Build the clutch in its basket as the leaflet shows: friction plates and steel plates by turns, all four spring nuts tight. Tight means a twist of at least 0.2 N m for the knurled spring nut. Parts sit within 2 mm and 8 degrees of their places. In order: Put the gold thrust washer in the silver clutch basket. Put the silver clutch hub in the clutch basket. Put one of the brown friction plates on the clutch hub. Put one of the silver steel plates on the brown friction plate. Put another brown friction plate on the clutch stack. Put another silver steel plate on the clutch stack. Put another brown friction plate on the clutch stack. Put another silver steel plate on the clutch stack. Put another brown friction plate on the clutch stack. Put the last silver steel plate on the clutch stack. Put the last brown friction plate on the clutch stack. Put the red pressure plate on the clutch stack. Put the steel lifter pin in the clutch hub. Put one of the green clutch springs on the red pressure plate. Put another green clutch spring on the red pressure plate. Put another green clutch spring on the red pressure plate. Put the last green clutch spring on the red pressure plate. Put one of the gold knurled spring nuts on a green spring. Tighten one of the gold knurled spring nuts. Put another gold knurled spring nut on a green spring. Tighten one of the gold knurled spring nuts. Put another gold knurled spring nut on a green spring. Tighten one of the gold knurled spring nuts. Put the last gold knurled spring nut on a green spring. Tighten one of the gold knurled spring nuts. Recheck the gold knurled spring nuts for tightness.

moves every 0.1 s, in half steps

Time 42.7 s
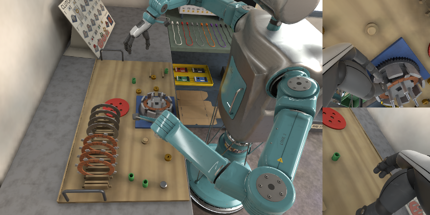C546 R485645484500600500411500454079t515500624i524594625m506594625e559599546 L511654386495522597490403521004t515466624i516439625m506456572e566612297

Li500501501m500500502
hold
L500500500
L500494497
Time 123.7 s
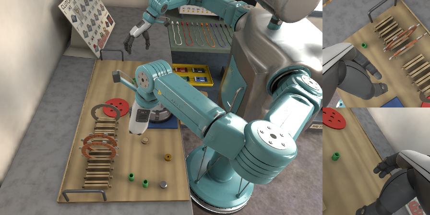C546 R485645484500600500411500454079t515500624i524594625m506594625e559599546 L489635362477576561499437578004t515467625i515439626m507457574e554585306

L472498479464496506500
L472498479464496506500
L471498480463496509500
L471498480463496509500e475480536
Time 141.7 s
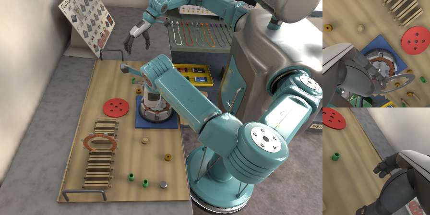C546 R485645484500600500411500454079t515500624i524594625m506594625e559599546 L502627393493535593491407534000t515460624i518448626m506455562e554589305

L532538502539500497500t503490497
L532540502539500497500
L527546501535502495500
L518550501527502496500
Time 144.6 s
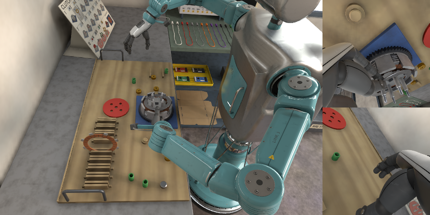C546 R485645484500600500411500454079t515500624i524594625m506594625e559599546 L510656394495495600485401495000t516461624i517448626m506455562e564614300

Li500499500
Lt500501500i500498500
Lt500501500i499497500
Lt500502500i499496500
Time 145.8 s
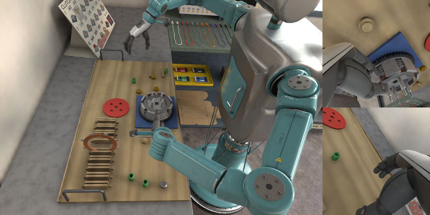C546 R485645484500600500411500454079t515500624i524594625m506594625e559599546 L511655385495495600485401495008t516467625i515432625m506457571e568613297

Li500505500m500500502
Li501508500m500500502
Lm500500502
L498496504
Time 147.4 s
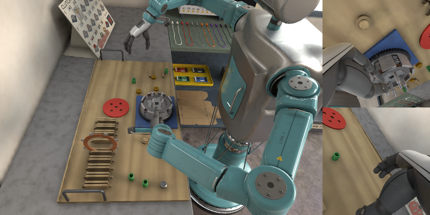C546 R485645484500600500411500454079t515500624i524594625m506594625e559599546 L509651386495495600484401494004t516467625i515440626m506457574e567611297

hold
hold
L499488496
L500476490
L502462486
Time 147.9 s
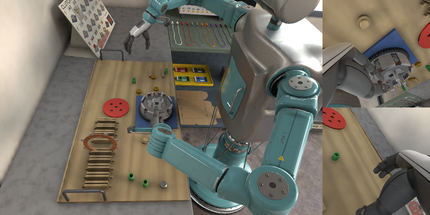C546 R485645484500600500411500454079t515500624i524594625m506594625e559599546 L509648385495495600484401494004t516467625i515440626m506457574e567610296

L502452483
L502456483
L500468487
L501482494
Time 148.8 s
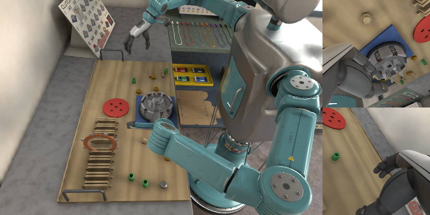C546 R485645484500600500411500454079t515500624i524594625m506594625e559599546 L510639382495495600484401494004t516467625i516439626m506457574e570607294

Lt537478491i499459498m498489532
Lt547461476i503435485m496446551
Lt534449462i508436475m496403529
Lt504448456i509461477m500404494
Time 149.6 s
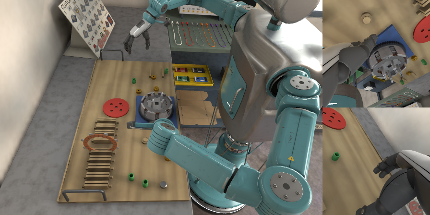C546 R485645484500600500411500454079t515500624i524594625m506594625e559599546 L510639382495495600484401494025t560400577i527361602m504358613e570607294

Lt488514516i503521517m501595495
Lt478519516i502521514m501594455
Lt477512507i500519511m500554441
Lt484509503i500511505
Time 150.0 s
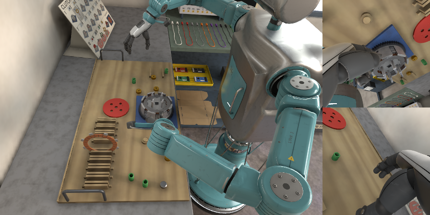C546 R485645484500600500411500454079t515500624i524594625m506594625e559599546 L510639382495495600484401494000t536418593i529386619m505461574e570607294

Lt494503499i500506503
Lt499504502i500503501m500500494
Lt500502501m500499496
L500500500499504506500t501502501m500499497
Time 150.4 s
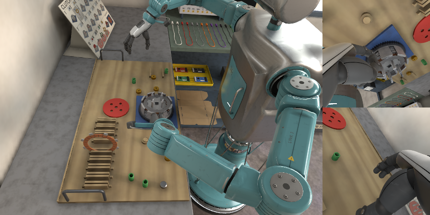C546 R485645484500600500411500454079t515500624i524594625m506594625e559599546 L510639382496495600485401495000t533421594i529390621m505460565e570607294

L500500500499508511500t500501500
L499500498498514517500
L499500498498518522500t499500500
L497500500497520528500
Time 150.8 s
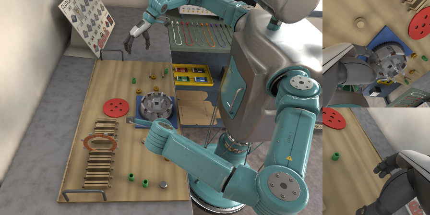C546 R485645484500600500411500454079t515500624i524594625m506594625e559599546 L510639382507497600498400497000t533422594i529390621m505460564e569607295

L497498500498522530500
L499498498497522531500
L499500498497522531500
L497498500497524531500
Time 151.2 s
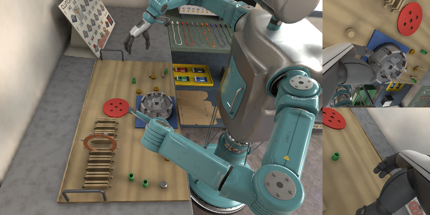C546 R485645484500600500411500454079t515500624i524594625m506594625e559599546 L510639381524503597521402498000t533422594i529390621m505460564e567608296

L498498501495524529500e489494506
L498498501497522531500
L499498498498522530500
L499498498498522530500
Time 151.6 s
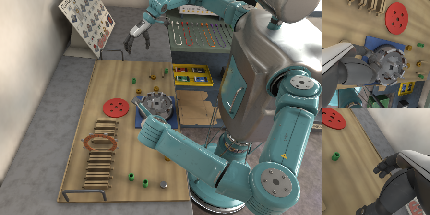C546 R485645485500600500411500454079t515500624i524594625m506594625e559599546 L510639381537511592539408495000t533422594i529390621m505460564e565608297

L500498500497522531500
L501496502497522531500
L500496500495524529500
L500498500495524529500
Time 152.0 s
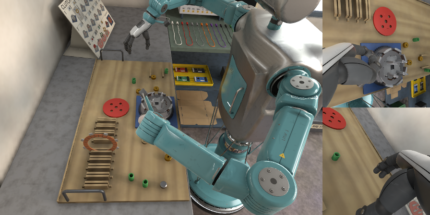C546 R485645484500600500411500454079t515500624i524594625m506594625e559599546 L511639381550525583560421488000t533422594i529390621m505460564e564608298

L498498501497522531500
L501498502498522530500
L501496502498522530500
L501496502497522531500
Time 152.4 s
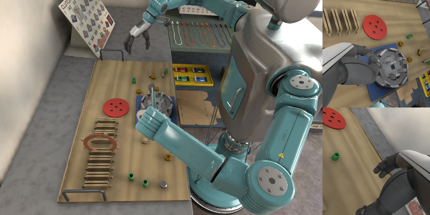C546 R485645484500600500411500454079t515500624i524594625m506594625e559599546 L511639381556539574573436478000t533422594i529390621m505460564e563608298

L501496502497522531500
L502496499497524531500e496490501
L502496499497524531500
L501498502498522530500
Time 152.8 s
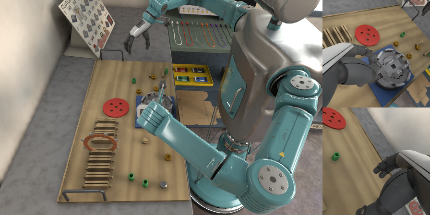C546 R485645484500600500411500454079t515500624i524594625m506594625e559599546 L511639380557554563582453466000t533422594i529390621m505460564e563607298

L504500502498522530500
L503502500495522529500
L503504500495522529500
L504506502497524531500
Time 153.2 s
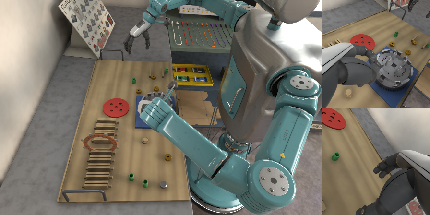C546 R485645484500600500411500454079t515500624i524594625m506594625e559599546 L512640380554566553583468455000t533422594i529390621m505460564e563607298

L503506500498524530500
L503506500498522530500
L504506502497522531500
L506506501497522531500
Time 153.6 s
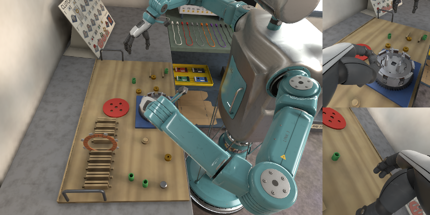C546 R485645484500600500411500454079t515500624i524594625m506594625e559599546 L512642380544580541579488440000t533422594i529390621m505460564e564608298

L504506499498522530500
L504506499498522530500
L504506499497522531500
L506506501495524529500
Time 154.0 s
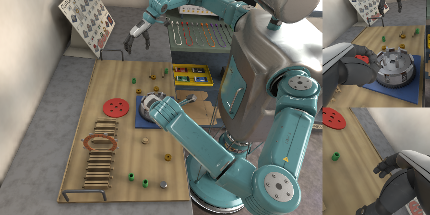C546 R485645484500600500411500454079t515500624i524594625m506594625e559599546 L513643379531589533568503427000t533422594i529390621m505460564e566609297

L506506501495524529500
L506508501497522531500
L504508499498522530500
L504508499498522530500e511498494
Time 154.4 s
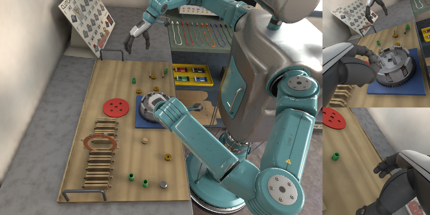C546 R485645484500600500411500454079t515500624i524594625m506594625e559599546 L513645379515595527553515416000t533422594i529390621m505460564e568611296

L506508501497522531500
L507508499497524531500
L506512498497522528500
L504526499498518522500
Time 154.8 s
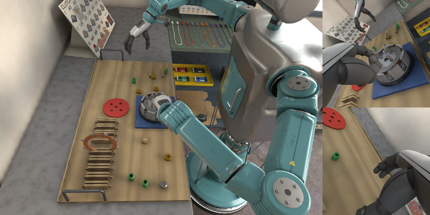C546 R485645484500600500411500454079t515500624i524594625m506594625e559599546 L514647379500597524536522409000t533422594i529390621m505460564e571611295

L503538500498512517500
L503540500498508510500
L502534499
L500520500501500502500
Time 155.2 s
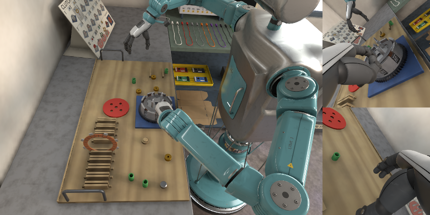C546 R485645484500600500411500454079t515500624i524594625m506594625e559599546 L514655379493597523528524407000t533422594i529390621m505460564e572614294

hold
L500500500500500500500
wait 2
L500502500
L500506500
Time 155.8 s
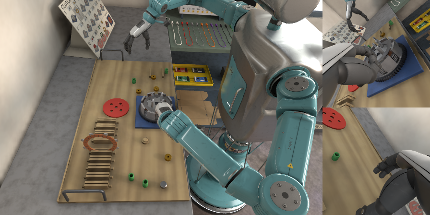C546 R485645484500600500411500454079t515500624i524594625m506594625e559599546 L514656379493597523528524407000t533422594i529390621m505460564e572614294

L499510498
L497510500
L498510501
L500510500
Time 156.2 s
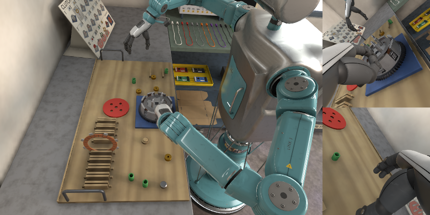C546 R485645484500600500411500454079t515500624i524594625m506594625e559599546 L514658379493597523528524407000t533422594i529390621m505460564e572615295

L500508500
L500508500
L500508500
L500508500
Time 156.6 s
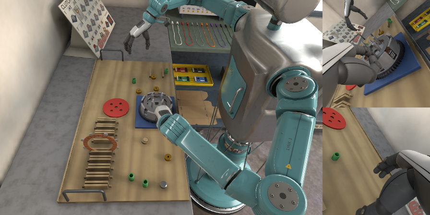C546 R485645484500600500411500454079t515500624i524594625m506594625e559599546 L514659379493597523528524407000t533422594i529390621m505460564e572615295

L500500500i500501501
hold
hold
hold
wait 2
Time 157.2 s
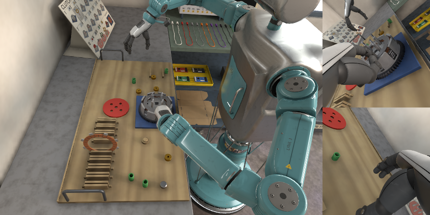C546 R485645484500600500411500454079t515500624i524594625m506594625e559599546 L514659379493597523528525407000t533422594i529390621m505460564e572615295

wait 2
L501502502i500502500
hold
L500504503
hold
L501502502i500502501
hold
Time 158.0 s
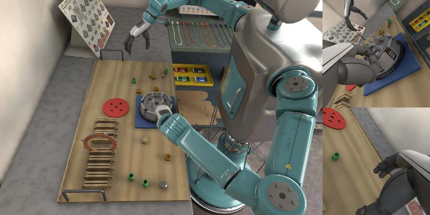C546 R485645484500600500411500454079t515500624i524594625m506594625e559599546 L514659379493597524528525407000t533422594i529390621m505460564e572616295

L500502503
Li500501501
hold
hold
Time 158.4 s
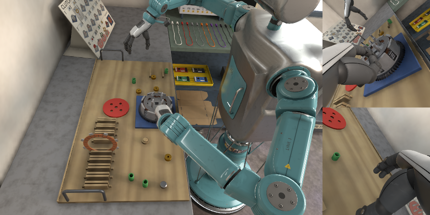C546 R485645484500600500411500454079t515500624i524594625m506594625e559599546 L514659380493597524528525407000t533422594i529390622m505460564e572616295

L501504502
hold
L501502502
L500500503
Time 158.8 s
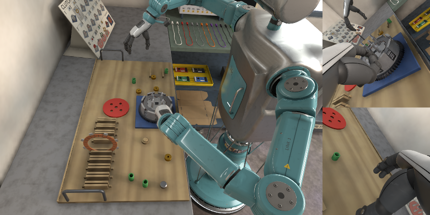C546 R485645484500600500411500454079t515500624i524594625m506594625e559599546 L514660380493597523528524407000t533422594i528391622m505460564e572616295

L500500503i500499499
L498502501
L498502501
L500504503
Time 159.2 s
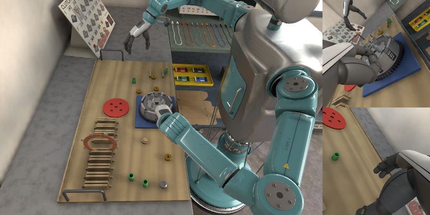C546 R485645484500600500411500454079t515500624i524594625m506594625e559599546 L514660380493597523528524407000t533422594i529390621m505460564e572616295

hold
L500502503
hold
L500500500
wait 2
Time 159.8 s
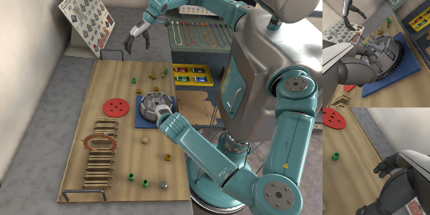C546 R485645484500600500411500454079t515500624i524594625m506594625e559599546 L514660381493597523528524407000t533422594i529390621m505460564e571616296

L500494500
L500484500
L500474500
L500468500
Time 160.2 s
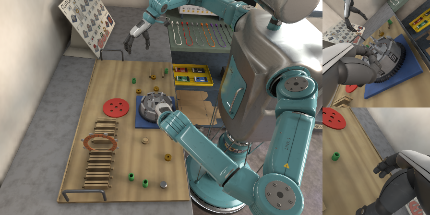C546 R485645484500600500411500454079t515500624i524594625m506594625e559599546 L514658381493597523528524407000t533422594i529390621m505460564e571615295

L500472500
L500482500
L500490500
hold
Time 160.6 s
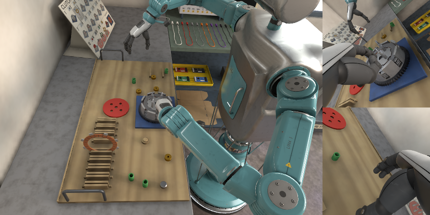C546 R485645484500600500411500454079t515500624i524594625m506594625e559599546 L514653381493597523528524407000t533422594i529390621m505460564e571614295

hold
hold
L498484501
L497468505500504500500
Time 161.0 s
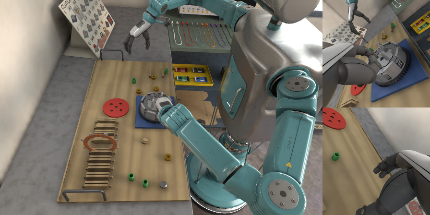C546 R485645484500600500411500454079t515500624i524594625m506594625e559599546 L514650381493597523528524407000t533422594i529390621m505460564e571614295

L488454520500512500500
L476452534500520500500
L465468549500528500500
L459488561500536500500
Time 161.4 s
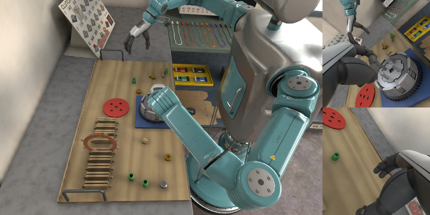C546 R485645484500600500411500454079t515500624i524594625m506594625e559599546 L508643389497597524511524404000t533422594i529390621m505460564e560614302

L456506566500538500500
L457522565500536500500e427512582
L467546552500530500500e448518570
L476564537500522500500e467526555
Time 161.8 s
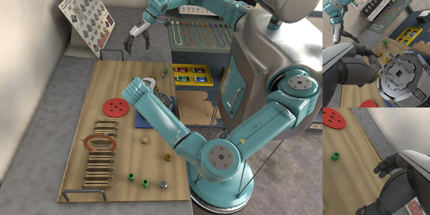C546 R485645485500600500411500454079t515500624i524594625m506594625e559599546 L501647401503597524489524404000t533422594i529390621m505460564e545617318

L486562521501512502500
L493546508500504503500
L500528500
L503514497t501503504
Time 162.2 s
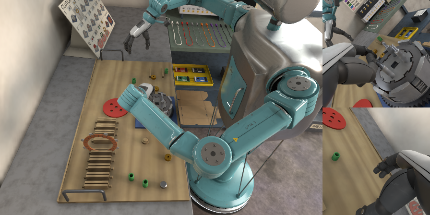C546 R485645484500600500411500454079t515500624i524594625m506594625e559599546 L499657404504597525484525405000t532418589i529390621m505460564e543621323

hold
Lt501505507
Lt502506508
L503510497t502506509
L503514497t502507509
L504518499t502508510
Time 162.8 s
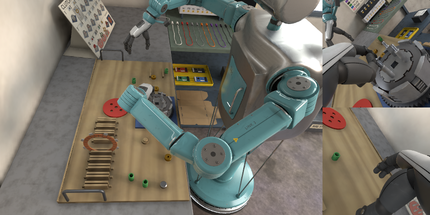C546 R485645484500600500411500454079t515500624i524594625m506594625e559599546 L499657404504597525484526405000t532419589i529390621m505460564e543622323

L500500500500500500500t502509511
L502494499498500501500t502508510
hold
hold
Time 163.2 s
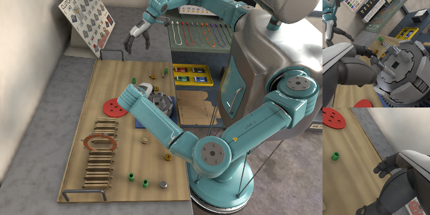C546 R485645485500600500411500454079t515500624i524594625m506594625e559599546 L499656404504597525484525405000t533425598i529390621m505460564e543622323

Lt501503503
hold
Lt501502502
L503504497t500502501
Lt500501500
hold
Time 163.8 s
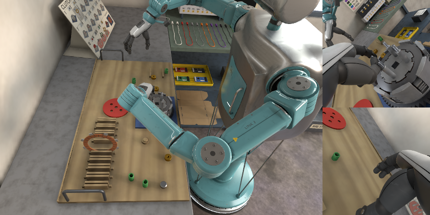C546 R485645485500600500411500454079t515500624i524594625m506594625e559599546 L499656404504597525484525405000t533424598i529390621m505460564e543622323

L500504497t501500499
hold
L500502497t501500499
hold
L500502500
L500502500t501500500
Lt500499500
hold
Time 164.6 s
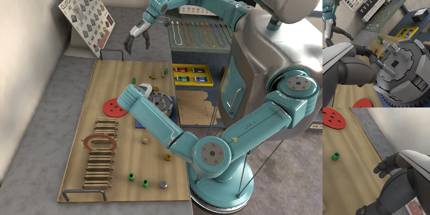C546 R485645484500600500411500454079t515500624i524594625m506594625e559599546 L498657404504597524484525404000t533422595i529390621m505460564e543622324

hold
L500492500
L500484500
L500474500
L500468500t499501500
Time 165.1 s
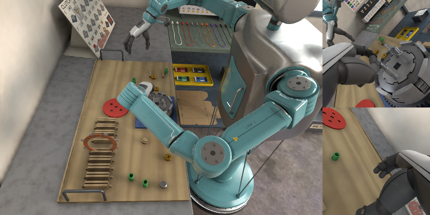C546 R485645484500600500411500454079t515500624i524594625m506594625e559599546 L498654404504597524484525404000t533422595i529390621m505460564e542621323

L500472500
L500480500t500500499
L500490500
L500498500499500498500
